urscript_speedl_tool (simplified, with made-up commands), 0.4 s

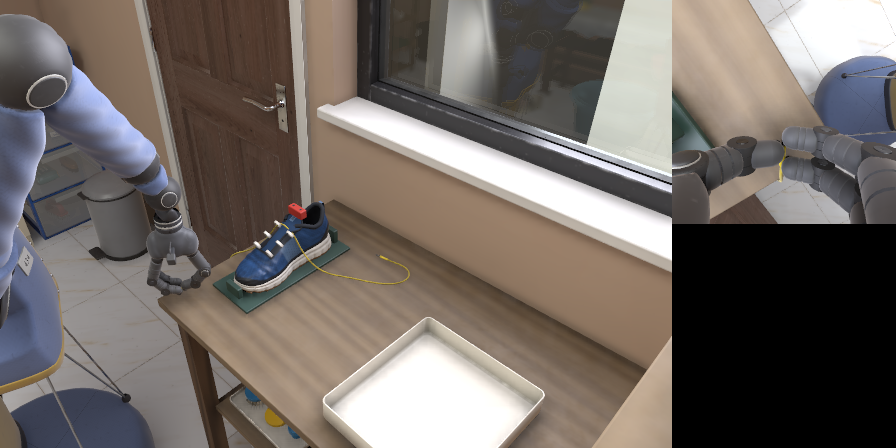R -384 930 1022, -1 100 -4, -99 -2 -15, 0, tips 0 -12 158, 15 8 160, -15 9 160. Base. Camera 961, -1 59 81, 100 2 0

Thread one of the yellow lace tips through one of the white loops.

speedl(in_tool([0.107, -0.070, 0.036, 0.06, -0.07, -0.69]), a=5)
rq_move(255)
set_thumb([0.000, 0.000, 0.000])
set_index([0.000, 0.000, 0.000])
set_middle([0.000, 0.000, 0.000])
set_base([0.000, 0.000, 0.000])
